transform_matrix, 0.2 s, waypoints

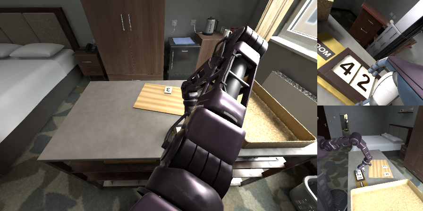R 106 -465 866, -1 1 -100, -57 82 1, 65, tips 12 1 104, 20 78 105, 6 78 105, -8 33 55, -18 33 50. Base. Head -61 46. Camera 88 -75 1379, 33 -61 -72, -88 -48 0
matrix: -0.824 -0.566 -0.012 0.106 -0.566 0.824 0.008 -0.465 0.005 0.013 -1.000 0.866; gripper: 0.065; thumb: 0.012 0.001 0.104; index: 0.020 0.078 0.105; middle: 0.006 0.078 0.105; ring: -0.008 0.033 0.055; little: -0.018 0.033 0.050
base: 0.000 0.000 0.000
head: -1.073 0.797

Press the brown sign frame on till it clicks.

matrix: -0.824 -0.566 -0.007 0.099 -0.566 0.824 0.001 -0.456 0.005 0.005 -1.000 0.866; middle: 0.005 0.078 0.105
